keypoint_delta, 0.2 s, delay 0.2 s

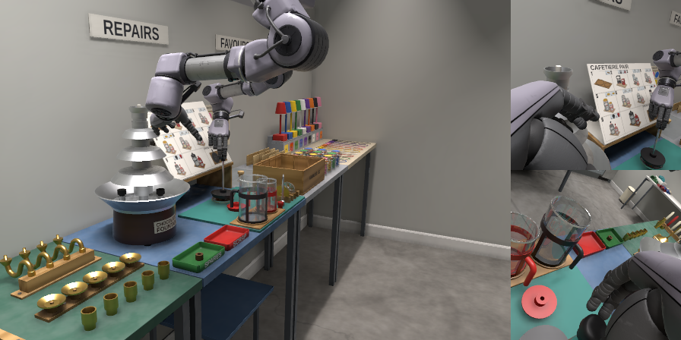R -121 311 1583, 0 100 1, -2 1 -100, 37, tips 15 21 124, 23 73 125, 5 73 125, -11 40 66, -27 38 59. L -188 151 1120, 37 68 63, 69 25 -68, 96, tips 15 11 123, 26 -103 125, 5 -104 125, -16 -104 122, -40 -101 104. Base. Camera 513, 0 23 97, 100 -1 0

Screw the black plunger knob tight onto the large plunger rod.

R498499500462500489542499508t500500500i500500500m500501500r500500500l500500500 L500500500499500499500500500t500500501i500498500m500500500r500500500l500500500 B500500500
